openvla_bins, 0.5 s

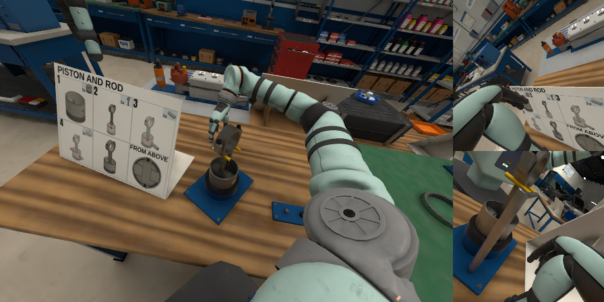R -30 -53 535, -8 82 57, -60 42 -68, 40, tips 13 3 104, 13 75 105, 5 36 63. L -185 -148 203, -11 68 72, 59 63 -50, 81, tips 13 10 103, 18 -89 104, 3 -90 105. Base. Camera 464, 11 -68 -72

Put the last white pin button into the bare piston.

194 87 143 163 119 154 127 128 128 128 128 128 128 128 128 128 128 128 128 128 128 128 255 128 128 128 128 128 128 128 128 128 128 128 128
